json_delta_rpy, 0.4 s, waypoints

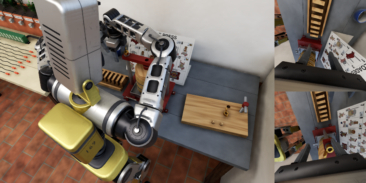R 377 138 338, -1 0 -100, 98 17 0, 69. L 452 283 271, 6 -34 -94, 99 17 0, 56. Base. Camera -130 -393 999, 44 39 -81, 56 -82 -9

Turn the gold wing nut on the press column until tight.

{"right": {"position": {"x": 11.8, "y": -38.5, "z": -0.2}, "rotation": {"roll": 0.1, "pitch": -0.3, "yaw": -0.1}}, "left": {"position": {"x": 0.4, "y": -0.1, "z": -0.2}}, "base": {"forward": 0.1, "left": 0.1, "turn_left": 0.0}}
